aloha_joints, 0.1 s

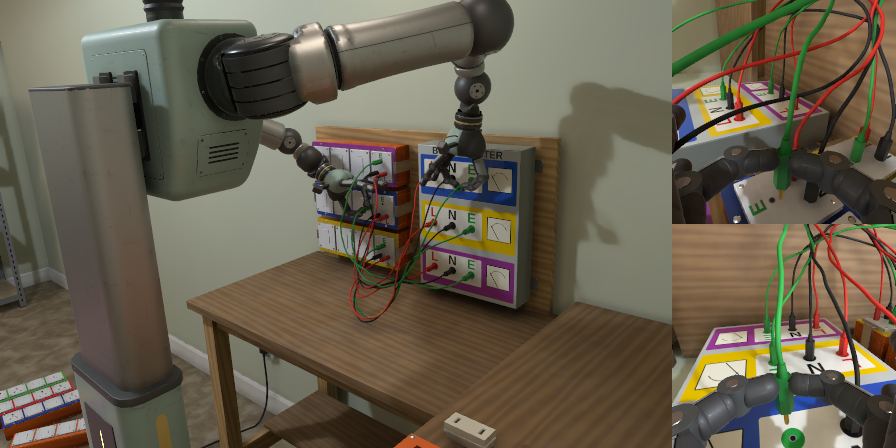R joints 103 35 -108 80 -71 16 45, 635 -201 324, 6 18 -98, -5 98 17, 5, tips 0 -13 129, 23 85 142, 0 10 131, -23 84 142. L joints 79 41 -109 74 -18 40 53, 634 93 234, 7 -84 -53, 1 53 -85, 5, tips 0 12 129, 23 -80 144, 0 -10 132, -23 -81 143. Torso joints 894. Base. Camera -456 -907 626, 67 69 -28, 70 -71 -6
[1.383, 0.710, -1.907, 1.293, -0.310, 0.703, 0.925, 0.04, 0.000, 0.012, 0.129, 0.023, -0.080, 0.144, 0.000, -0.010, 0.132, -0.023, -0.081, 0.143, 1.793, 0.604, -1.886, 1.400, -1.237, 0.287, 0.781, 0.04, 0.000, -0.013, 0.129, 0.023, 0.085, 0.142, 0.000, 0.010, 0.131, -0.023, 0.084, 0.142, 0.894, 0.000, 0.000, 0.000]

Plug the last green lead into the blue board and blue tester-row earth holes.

[1.376, 0.690, -1.895, 1.295, -0.311, 0.677, 0.935, 0.00, 0.000, -0.009, 0.112, 0.023, -0.080, 0.145, 0.000, 0.023, 0.101, -0.023, -0.080, 0.144, 1.785, 0.587, -1.886, 1.377, -1.231, 0.285, 0.781, 0.00, 0.000, 0.005, 0.116, 0.023, 0.083, 0.143, 0.000, -0.017, 0.108, -0.023, 0.082, 0.143, 0.894, 0.000, 0.000, 0.000]
